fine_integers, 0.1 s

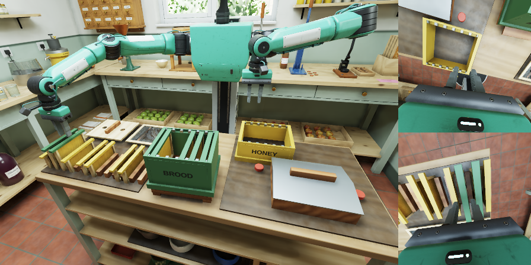R 741 -552 161, 0 0 -100, 0 -100 0, 30. L 464 212 261, 0 0 -100, 8 -100 0, 30. Camera 1273 218 587, -81 -25 -52, -27 96 -4
74079,-55186,16060,-31416,-27,51,2998,46407,21221,26134,-31351,-1215,-44,2986

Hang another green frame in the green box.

74137,-55205,13906,-31413,-42,32,2998,46421,21195,26133,-31362,-1215,-40,2986
